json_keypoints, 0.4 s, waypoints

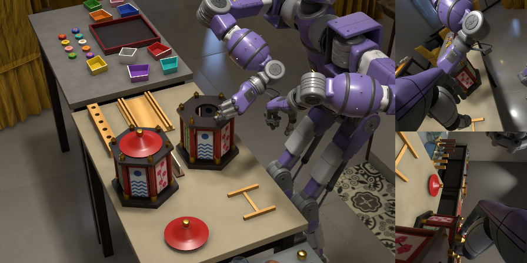R 461 102 176, 74 -42 -53, 56 82 14, 5, tips 16 31 124, 16 59 126, 6 44 69, -10 41 61. L 347 293 222, 0 0 -100, -34 94 0, 31, tips 15 -24 125, 24 -70 125, 6 -70 126, -10 -41 66. Base. Camera 1097 1449 1270, -30 -73 -61, -92 40 -2
{"right": {"points": [372.0, 152.0, 239.1, 453.7, 91.5, 174.1, 467.8, 112.1, 177.7], "thumb": [15.9, 31.3, 124.0], "index": [15.6, 59.3, 125.5], "middle": [6.4, 43.8, 68.6], "ring": [-10.1, 41.1, 60.8]}, "left": {"points": [346.8, 293.4, 341.8, 338.3, 317.3, 221.8, 355.7, 269.4, 221.8], "thumb": [14.8, -23.9, 124.7], "index": [24.2, -69.8, 125.4], "middle": [6.3, -70.0, 125.9], "ring": [-10.0, -40.6, 65.8]}, "base": [0.0, 0.0, 0.000]}

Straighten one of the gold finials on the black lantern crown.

{"right": {"points": [370.5, 161.0, 223.7, 455.0, 95.1, 168.8, 466.1, 111.7, 169.6], "thumb": [15.8, 35.3, 123.1], "index": [16.8, 54.8, 124.0], "middle": [6.4, 43.7, 68.9], "ring": [-10.1, 40.6, 61.5]}, "left": {"points": [346.5, 293.4, 342.5, 338.1, 317.5, 222.5, 355.6, 269.2, 222.6], "thumb": [14.9, -23.1, 124.7]}, "base": [0.3, 0.1, 0.000]}
